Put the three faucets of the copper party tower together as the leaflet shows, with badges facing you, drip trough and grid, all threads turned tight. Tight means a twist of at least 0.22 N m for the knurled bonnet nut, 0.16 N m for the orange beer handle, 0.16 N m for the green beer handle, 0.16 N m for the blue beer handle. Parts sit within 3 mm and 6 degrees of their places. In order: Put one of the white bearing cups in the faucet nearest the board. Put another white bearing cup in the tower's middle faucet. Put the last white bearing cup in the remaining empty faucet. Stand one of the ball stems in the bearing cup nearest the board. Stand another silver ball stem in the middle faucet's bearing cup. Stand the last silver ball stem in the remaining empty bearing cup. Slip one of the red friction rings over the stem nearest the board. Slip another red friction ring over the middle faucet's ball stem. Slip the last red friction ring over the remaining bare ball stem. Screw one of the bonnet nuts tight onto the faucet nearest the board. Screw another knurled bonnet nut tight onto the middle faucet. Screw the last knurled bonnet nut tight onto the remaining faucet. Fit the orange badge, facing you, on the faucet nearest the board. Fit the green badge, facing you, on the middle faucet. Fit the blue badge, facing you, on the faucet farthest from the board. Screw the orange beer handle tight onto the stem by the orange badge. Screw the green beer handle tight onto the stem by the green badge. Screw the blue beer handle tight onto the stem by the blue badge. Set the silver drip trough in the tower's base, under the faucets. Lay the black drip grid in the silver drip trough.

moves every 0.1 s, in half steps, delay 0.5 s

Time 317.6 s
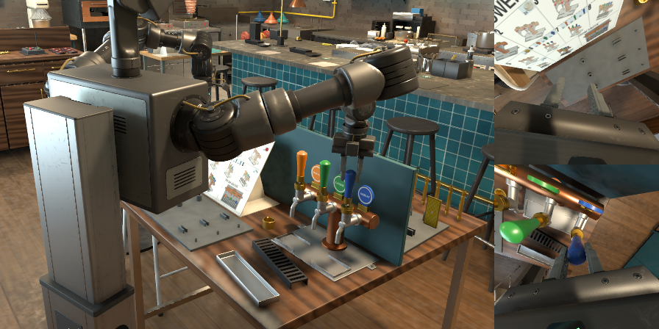C521 R570636566500600500593500463030e572549508 L456632682500600500490500400044e402547658

R499498503500376500500
R501500502500372500500e494484506
R500500500500370500500
R497500499500370500500
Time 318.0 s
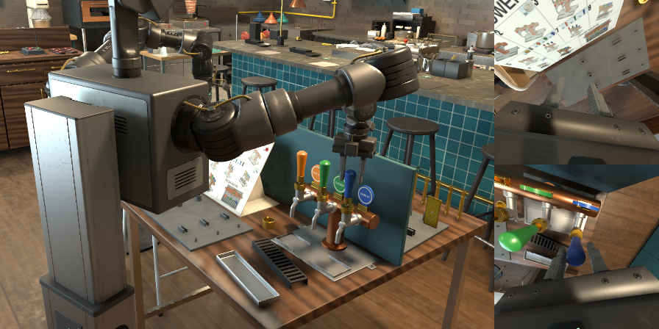C521 R570636566500600500592500460039e572549508 L457632682500600500490500400044e402547658

R497500499500372500500e494486502
R497500499500370500500
R498498501500370500500e500500500
R498498501500372500500
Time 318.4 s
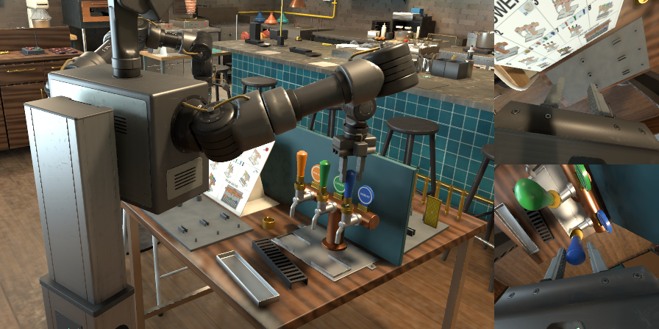C521 R570636566500600500591500541039e571547508 L457632682500600500490500400044e402547658

R500500500500372500500
R499500498500370500500
R499500498500370500500e503504495
R499498498501370502500
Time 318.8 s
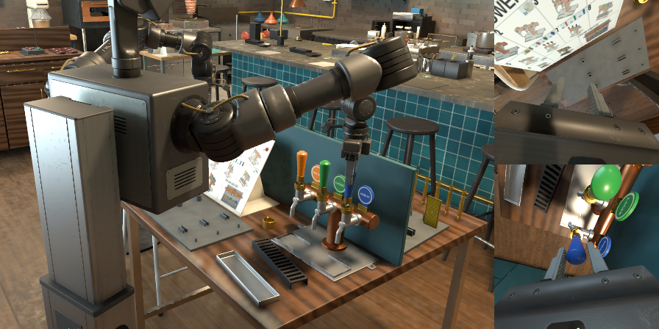C521 R570636566500600500525500597039e570544509 L457632682500600500490500400044e402547658

R499500498501370502500
R501500497500372500500
R501500497500370500500e501502497
R500498500500370500500
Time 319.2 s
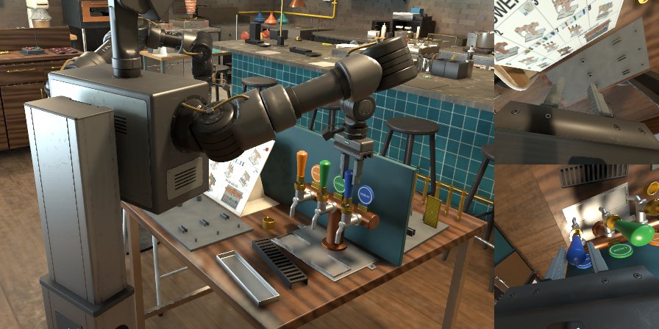C521 R570636566500600500441500581039e570544509 L457632682500600500490500400044e402547658

R500500500500370500500
R500500500500372500500e501502497
R500500500501370502500
R502500499501378502479
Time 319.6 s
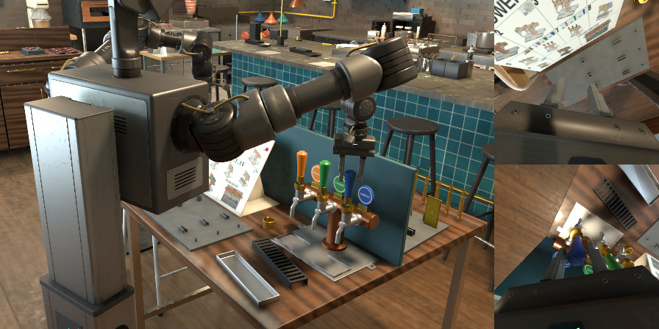C521 R570636566500600500400500505039e570544508 L457632682500600500490500400044e402547658

R502500499500420500500
hold
R499500498500494500500
R499500498500508500500
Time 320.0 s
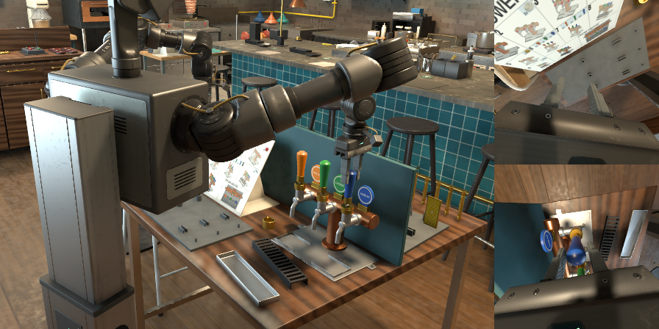C521 R570636566500600500434500425039e570545508 L457632682500600500490500400044e402547658

R497500499500550500500
R497500499500596500500
R497500499500624500500e505510496
R497500499500630500500
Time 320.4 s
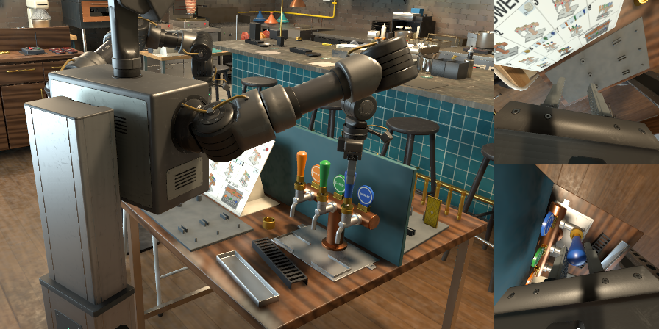C521 R570636566500600500474500403030e570544508 L457632682500600500490500400044e402547658

R498500501500628500500
R498500501500630500500
R498500501500630500500e503508501
R499500503500630500500
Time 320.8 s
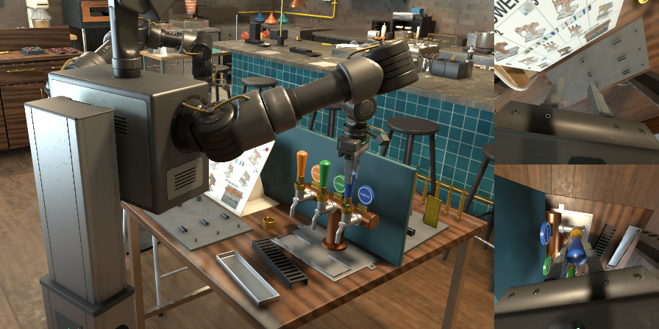C521 R570636566500600500437500422030e570546508 L457632682500600500490500400044e402547658

R499500503499630498500
R501500502500630500500e499498503
R501500502500628500500
R501500502497630499500e497496505
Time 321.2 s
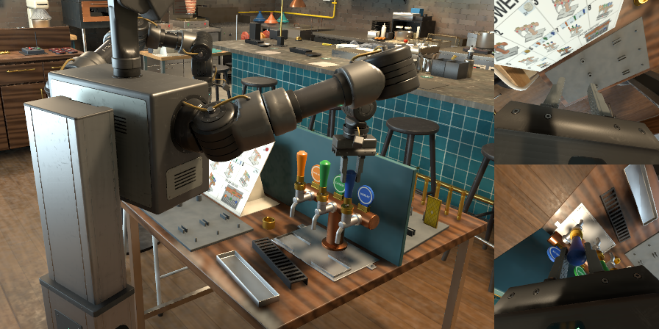C521 R570636566500600500400500500030e571549507 L457632682500600500490500400044e402547658

R503500501498630501500
R503500501500628500500e499496503
R503500501498630501500e497490505
R504500501498628501500
